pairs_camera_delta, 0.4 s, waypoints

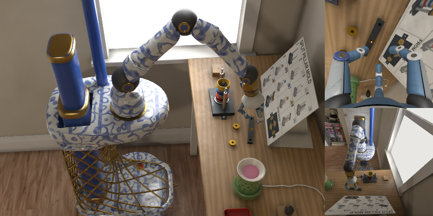R 396 33 1866, 26 65 72, 95 -3 -31, 54, tips 0 -35 147, 30 18 146, -30 17 147. Base. Camera 1537, -2 -66 -75

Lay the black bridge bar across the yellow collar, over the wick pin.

position x=+2 y=+49 z=+53 rotation rx=+1.1 ry=-10.9 rz=+8.6 thumb thumb_x=+0 thumb_y=-1 thumb_z=+0 index index_x=+0 index_y=+0 index_z=+0 middle middle_x=+1 middle_y=+0 middle_z=+0 | base forward=+0 left=+0 turn_left=+0.0
